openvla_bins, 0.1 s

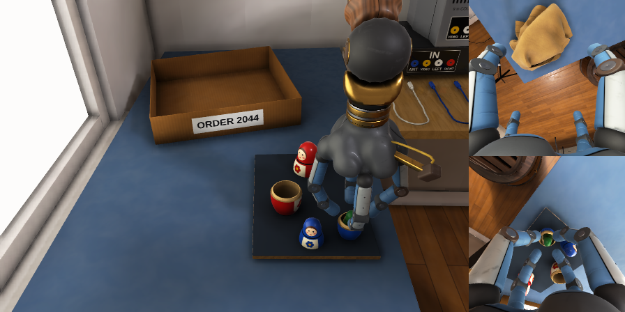R 204 89 691, 6 80 59, -99 -3 15, 41, tips 0 -30 179, 30 0 179, 0 30 179, -30 0 179. L 147 388 -2, 6 80 59, -25 -56 79, 195, tips 0 110 179, 110 0 179, 0 -110 179, -110 0 179. Camera 571, -6 -80 -59

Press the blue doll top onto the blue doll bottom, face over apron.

123 123 123 128 132 131 53 128 128 128 128 128 128 128 128 128 128 128 128 128 128 128 128 128 128 255 128 128 128 128 128 128 128 128 128 128 128 128
